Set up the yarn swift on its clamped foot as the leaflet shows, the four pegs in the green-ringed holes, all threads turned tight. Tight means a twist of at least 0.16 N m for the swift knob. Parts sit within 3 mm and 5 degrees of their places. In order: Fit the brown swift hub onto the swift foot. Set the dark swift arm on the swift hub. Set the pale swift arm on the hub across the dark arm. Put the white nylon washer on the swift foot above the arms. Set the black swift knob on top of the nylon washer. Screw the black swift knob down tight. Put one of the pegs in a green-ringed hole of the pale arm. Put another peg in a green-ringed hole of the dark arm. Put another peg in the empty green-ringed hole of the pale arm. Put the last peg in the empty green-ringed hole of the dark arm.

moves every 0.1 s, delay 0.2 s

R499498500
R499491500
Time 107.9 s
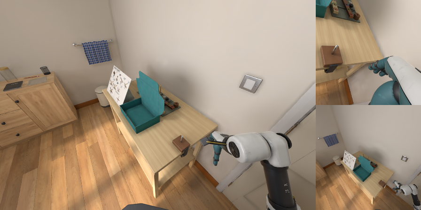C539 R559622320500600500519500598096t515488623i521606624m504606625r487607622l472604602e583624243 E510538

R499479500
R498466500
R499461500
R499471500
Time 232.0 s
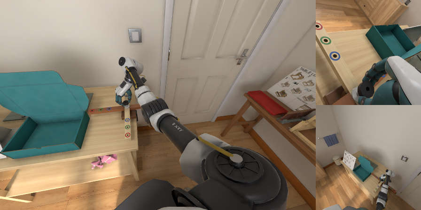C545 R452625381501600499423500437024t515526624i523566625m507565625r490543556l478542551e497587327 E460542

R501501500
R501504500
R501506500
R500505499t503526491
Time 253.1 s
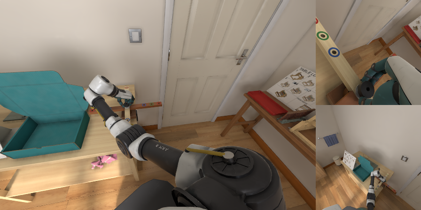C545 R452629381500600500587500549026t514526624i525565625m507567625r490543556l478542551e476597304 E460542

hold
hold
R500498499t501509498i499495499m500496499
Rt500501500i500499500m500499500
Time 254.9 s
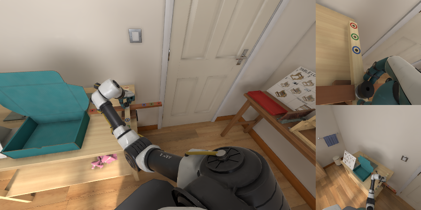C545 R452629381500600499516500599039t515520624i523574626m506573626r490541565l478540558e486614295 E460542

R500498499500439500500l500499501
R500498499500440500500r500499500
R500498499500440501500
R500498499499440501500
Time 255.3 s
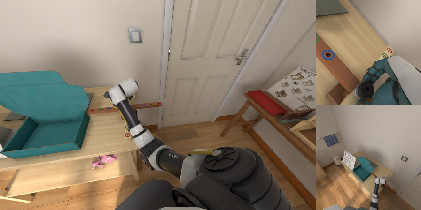C545 R452629381501600500446500584039t515520624i523574626m506573626r490541566l479539559e496618299 E460542

R500498499499439500500
R500498499499440500500
R500497499499442501500
R500497499498449501500
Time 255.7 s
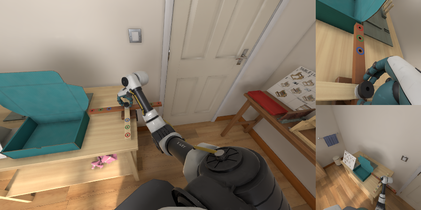C545 R452629381501600501400501506039t515520624i523574626m506573626r490540566l478539559e508609316 E460542

R500497498499457500500
R500497498499463500500
R500497498500474500500
R500497498500487500500
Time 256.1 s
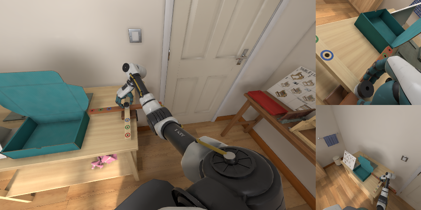C545 R452629381500600500416500446039t515520624i523574626m506573626r490540566l478539559e500592325 E460542

hold
Rt500503500i500496500m500497500
Rt500505500i500493500m500494500
Rt500505500i500493500
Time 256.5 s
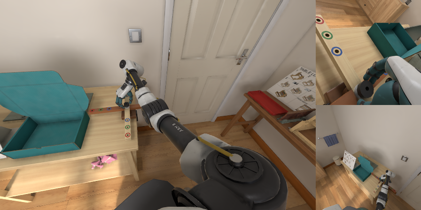C545 R452629381500600500423500436038t515520624i523573626m506573626r490540566l478539559e497587327 E460542

Rt500505500i500495500m500494500
Rt500501500i500498499
Rt501510498i499493498m500495498
Rt502523493i499487496m500490495r500500497l501501498
R501498498500510500500t502525492i498486496
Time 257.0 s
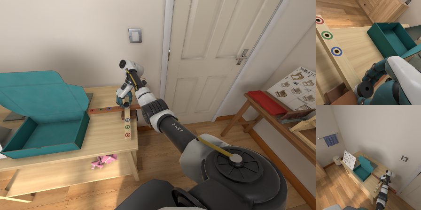C545 R452629381500600500423500436027t515525625i524567626m506566626r490540566l478539559e497587327 E460542

R501498498500524500500t502517495i499490497m500494497r500500497l501501497
R501498498500533500500t502515496r500500497
R501498498500540500500t503516495r500500497l500500498
R500498498501549500500t504517495i498489497m500492497r500500497l500500498
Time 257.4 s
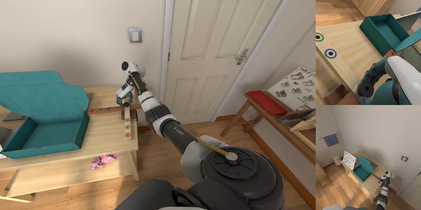C545 R452629381501600500411500454025t514526624i524566626m506566625r490540563l479540556e501594325 E460542

R500498498501556500500t504519494i498488497r500500497l500500498
R500498498500560500500l500501498
R500498498500560500500r500501498l500501498
R499498498501561500500
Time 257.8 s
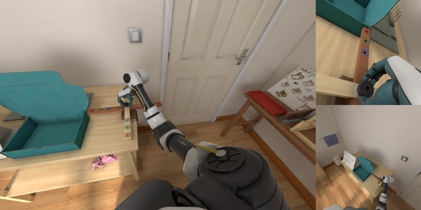C545 R452629381500600499405501531025t514527624i524566626m506566625r490540559l479540553e508613312 E460542

R499498498501560499500
R499498498501561499500t504518495r500501499l500501498
R499498498500560499500
R499498498500560499500
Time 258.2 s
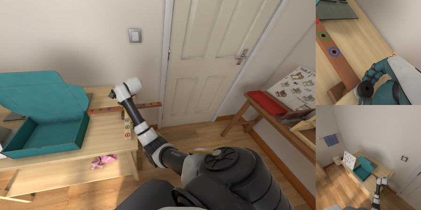C545 R452629381499600499460500592025t514526624i524566626m506565625r490541557l478541552e496618298 E460542

R499498498500560499500t504518495i498489497r499501499
R498498498500561498500
R498498499500559498500
R498498499500554498500
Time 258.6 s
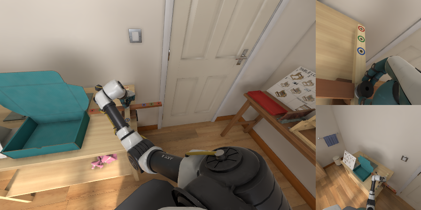C545 R452629381499600499542501591025t515526624i524566626m506565625r490542556l478542550e483611297 E460542

R499498499500548499500t505518495m500494498r500501500
R499497499500531499500
R499497499500513499500
hold
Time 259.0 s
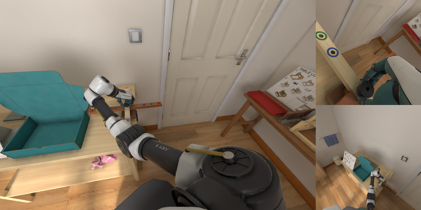C545 R452629381500600500588500548025t514526624i524566626m506565625r490543556l478542550e476597305 E460542

hold
Rt504513497i499492498m500495498
Rt501505499i500497499m500498499
Rt500499500i500501500m500501500
Rt500497500i500503500m500503500
Rt500497500i500504500m500504500
hold
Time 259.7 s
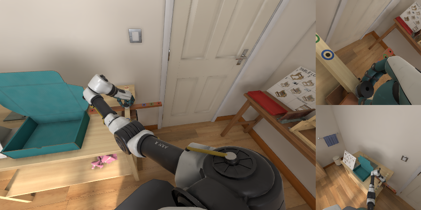C545 R452629381500600500589500546028t514524624i524567626m506566625r490543556l478542550e475596305 E460542

Ri500503500m500502500
Rt501500500r500498504l500499501
R500498498500497500500t501498500i499503500m500504500r500499504l501498505
R500499499500480500500r500498507l501497505
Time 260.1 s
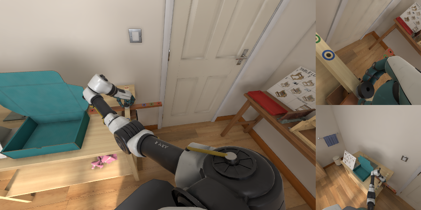C545 R452629381500600500589500546034t514522624i524572626m506570625r490542557l478542551e475596305 E460542

R500499499500461500500l501499505
R501499498500448500500r500499505l500499504
R501497498500443500500r500500502l500500503
R501498499500441500500r500500502
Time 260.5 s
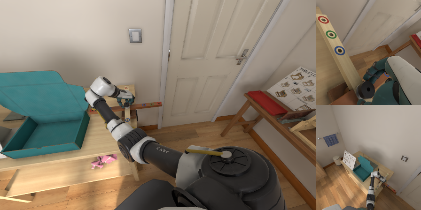C545 R452629381500600500559501580039t515520624i523574626m506574625r490540564l479539557e480607298 E460542

R500498499500440500500l500500501
R500498499501440500500
R500498499501440500500
R500498499500440500500
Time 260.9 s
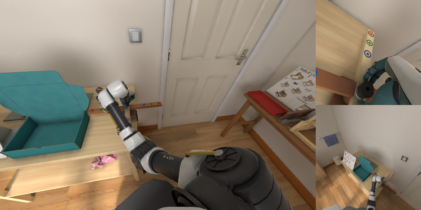C545 R452629381500600499481501598039t515520624i523574626m506574625r490540566l478539559e492617296 E460542

R500498499499440501500
R500498499499439501500
R500498499499439501500
R500498499499439500500
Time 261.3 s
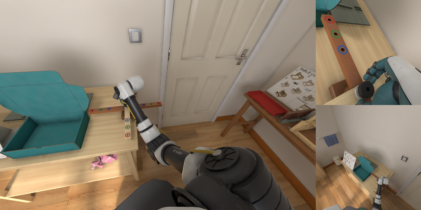C545 R452629381501600500415501552039t515520624i523574626m506574625r490540566l478539559e506616308 E460542

R500497499499440501500
R500497499499447501500
R500497499499455501500
R500498498499462500500
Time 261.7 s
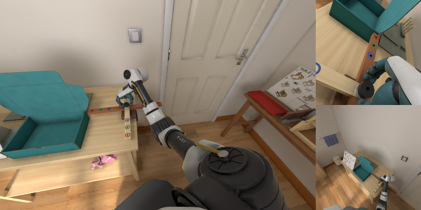C545 R452629381500600500404501473039t515520624i523574626m506574625r490540566l478539559e505602321 E460542

R500497498500470500500
R500497498500484500500
R501497498
hold
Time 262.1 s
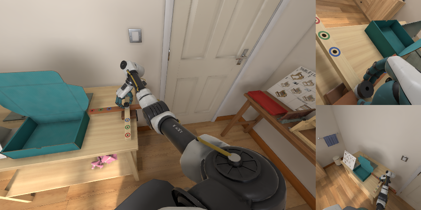C545 R452629381500600500422500437039t515520624i523574626m506574625r490540566l478539559e498588327 E460542

Rt500504500i500494499m500496500
hold
Rt500504500i500495500m500496500
Rt500503500i500497500m500496500
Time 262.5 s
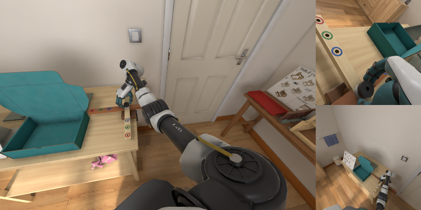C545 R452629381500600500423500437033t515523624i523569625m506571625r490540566l478539559e497588327 E460542

Rt500503500i500502500m500496500
Rt500504500m500496500
Rt501511497i499493498m500495498r500500499
Rt502524492i499486497m499489495r500500497l501501498
Rt504532487i498483495m499485493
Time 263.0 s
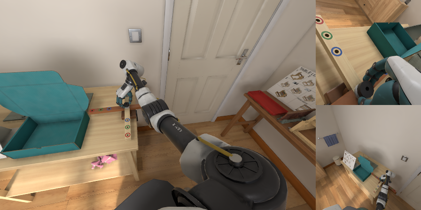C545 R452629381500600500422500437028t515525624i523570625m506567625r490540566l478539559e498588327 E460542

Rt503525492i499487497m499489496r500500497l501501497
R500498498500506500500t503524492m500489496r500500497
R500498498501519500500t502523493r500500497l500500498
R500498498501531500500t502521494i498489497m500491497r500500497l500500498
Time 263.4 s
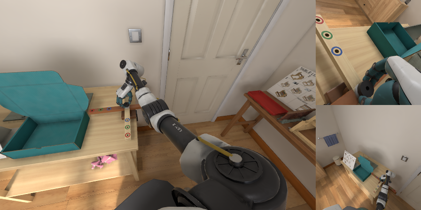C545 R452629381500600500422500437024t515527624i524567625m506566624r490540563l479540556e498589326 E460542

R501498498500538500500t502518495i498490498m500493498r500500497l500500498
R500499498500546500500t503518494m500492497l500501498
R500499498500554500500t504514496i499492498m500494498r500501497l500501498
R500499498500559500500t503512497i499493498m500495498l500501498
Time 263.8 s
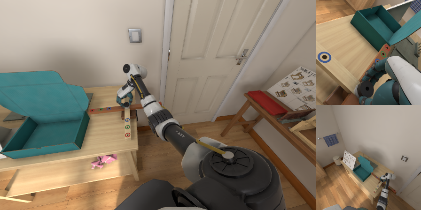C545 R452629381500600500403500476024t513527624i524567625m506566625r490540559l479540554e507604320 E460542

R500499498500560500500t504514496m500494498l500501498
R500499498501560500500t504517496i498492498m499493498r500501499
R499499498501560499500t504520494i498490497m499492497
R499499498500560499500t504521494i498489497m500491497r500502499
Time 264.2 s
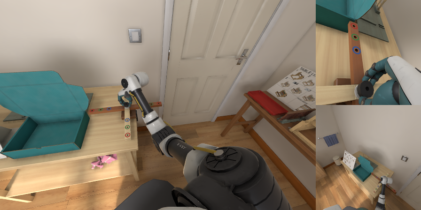C545 R452629381500600499416500554025t514527624i524567625m507566625r490541557l478542551e505617306 E460542

R499499498500560499500t504522494i499488497m500490497
R499499498500560499500
R499499498500560498500
R499499498500560498500t504520494i498489497m500492497
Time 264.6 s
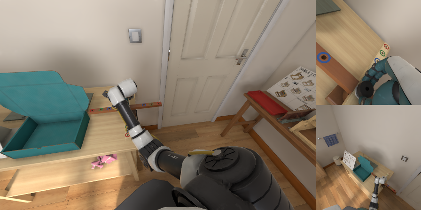C545 R452629381499600500484500599024t514527624i524567625m506565625r490543556l478542551e490617296 E460542

R499499499500559498500t504517495i498491497m500494497r499500500
R499499499500556499500t504515496i498492498m500495498
R498499499500553499500t504514496i499493498
R499498499500537499500t504516496
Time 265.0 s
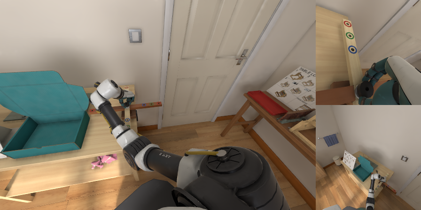C545 R452629382499600500562500579025t514526624i524566625m506565625r490543556l478542551e479605300 E460542

R499498499499517499500t505519495i499491498m500493498
Rt506520494m500492497
hold
Rt506518495
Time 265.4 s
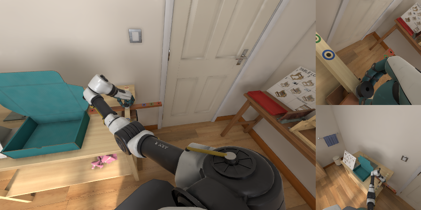C545 R452629381500600500589500546025t513526624i524566625m506565625r490543556l478542551e475596305 E460542

Rt504512497i499494498m500495498
Rt501503500i500498500m500499500
Rt500498500i500501500m500502500
Rt500497500i500504500m500504500
Rt500497500i500504500m500504500
R500498498
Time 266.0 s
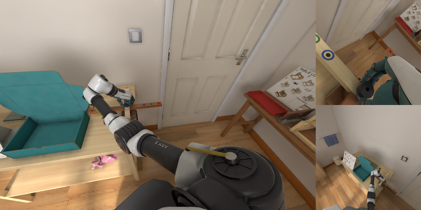C545 R452629381500600500589500546028t513524624i524567626m506567625r490543556l478542551e475596305 E460542

Rm500502500r500500501l500500501
Rt501500500r500498504l500498504
R500498498500494500500t502498500i500503500m500503500r500499503l500499503
R500499498500476500500m500503500r500498506l501498505
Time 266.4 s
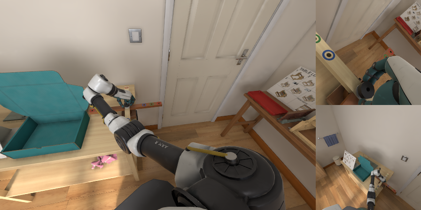C545 R452629381500600500589500546034t513522624i524571626m506570625r490543556l478542551e476596305 E460542

R500499498500458500500l501500503
R501499498500446500500r500500504l500501503
R501498499500442500500r500500502l500500502
R501498499501441500500r500500502
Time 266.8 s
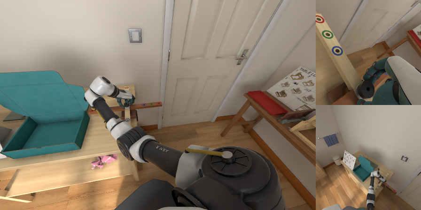C545 R452629381500600499564501577039t515520624i524574626m506574625r490540563l478540557e481608298 E460542

R500498500501440500500r500500502
R500498499501440500500l501500501
R500498499500440500500l501500501
R500498499500440500500
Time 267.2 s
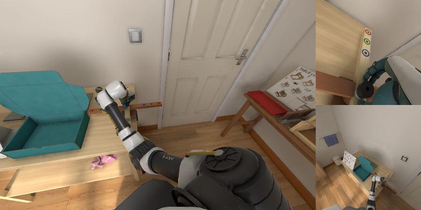C545 R452629382500600500487500599039t515520624i524574626m506574625r490540565l478540558e492617296 E460542

R499498499499440501500l500499501
R499498499499439501500
R500497499499440501500
R500498499499440500500
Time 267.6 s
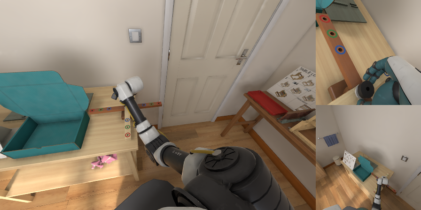C545 R452629381501600500418501557039t515520624i524574626m506574625r490541566l478539560e506616309 E460542

R500498499499441500500
R500497499499448501500
R500497498499456501500
R501497498499463500500
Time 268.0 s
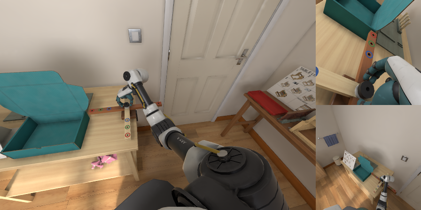C545 R452630381501600501402501478039t515520624i524574626m506574625r490541566l478539560e504601322 E460542

R500497498500473500500
R500497498500486500500
hold
Rt500501500i500498500m500499500
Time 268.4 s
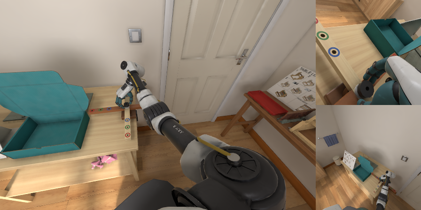C545 R452629381500600500422500438039t515520624i524574626m506574625r490541566l478539560e498588327 E460542

Rt500505500i500494500m500495500
hold
Rt500504500i500494500m500495500
Rt500504500i500499500m500495500
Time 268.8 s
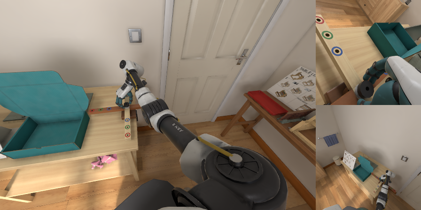C545 R452629381500600500423500436033t515523624i524570626m506571625r490541566l478539560e497588327 E460542

Rt501507499i499495499m500497499l501500499
Rt502522493i498488496m500491496r500500497l501501498
Rt504534486i497481493m499485493l501500497
Rt503531488i498483494m499487494r500500497l501500497
R500498498500509500500i498482495m499487495r500500497
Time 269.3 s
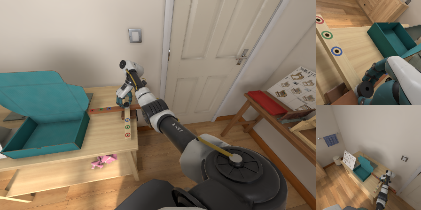C545 R452629381500600500423500437025t515527624i524568625m506566625r490541564l479539558e497588327 E460542

R500497498500522500500t503528490r500500497l501500498
R500497498501532500500t503526490i497483495m500489496r500500497l500500498
R500498498501539500500t504521493i497487496m501492497r500500497l500500498
R500498498500548500500t504513497i498491498m501496499l500500498
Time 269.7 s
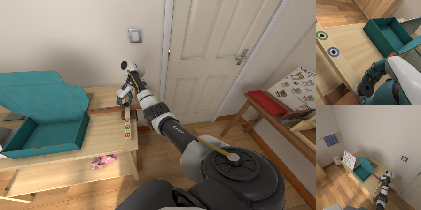C545 R452629381501600500412500453023t513528624i525567626m505565624r490540561l479539555e503597323 E460542

R500498498500556500500t504509498i498493499m500498500r500501497l500501498
R500498498500559500500t504510498l500501498
R500499498501560500500i498492498m500497499
R500499498501560500500t504512498r500501499l500501499
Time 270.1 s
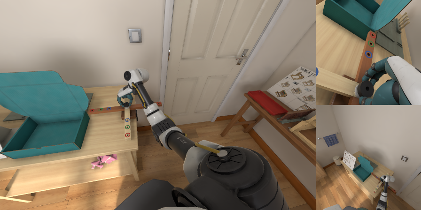C545 R452629381501600500402501519025t514526624i524567626m506566625r490541558l479540553e508613312 E460542

R500499498500560500500
R499499498500561499500
R499499498500560498500t504512497r499501499l500501499
R499499498500560498500
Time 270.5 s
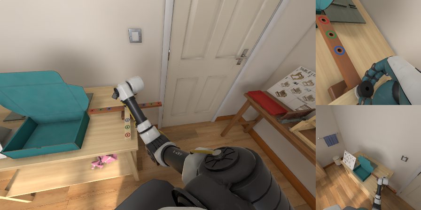C545 R452629381499600499449500586025t514526625i524567626m506566625r490542556l478541551e497618299 E460542

R499499498500560499500
R499499498500560499500
R499499499500559499500
R499498499500555498500
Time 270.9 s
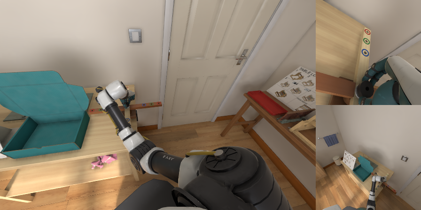C545 R452629381499600500530501596025t514526624i524567626m506566625r489542556l478542551e483611296 E460542

R499498499499550498500t504514496r500501500
R499498499499533499500t505515496i499491498m500496499
Rt506515496
Rt506516495i498490497m500495498
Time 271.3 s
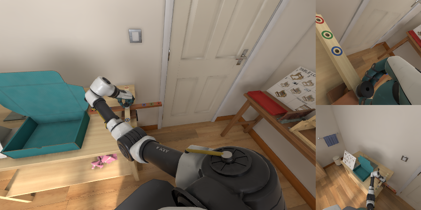C545 R452629381500600500586500552025t513526624i524567626m506566625r490543556l478542550e476597305 E460542

Rt507516496
R500498499m500495499
Rt503509498i499495498m500498499
Rt500501500i500499500m501500500
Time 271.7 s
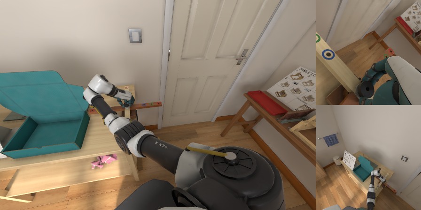C545 R452630381500600500589500546025t513526624i524567626m506566624r490543556l478542550e476596305 E460542

Rt499498500i500502500m500502500
Rt500496500i500504500m500504500
Rm500504500
hold
R500498498500491500500t501497500i500504500m500503500r500499502l500499501
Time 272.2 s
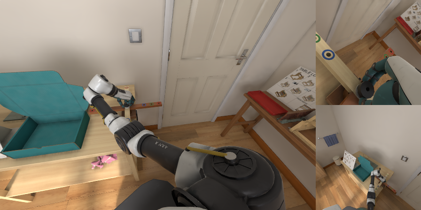C545 R452630381500600500589500546032t513523624i524570625m506569625r490543556l478542550e476596305 E460542

R500498498500473500500t501498500m500503500r500498506l501498505
R500499498500457500500t501498500i500502500r500499504l501499504
R500498498500449500500m500502501r501497504l501499506
R500498498500445500500t501500500r500498504
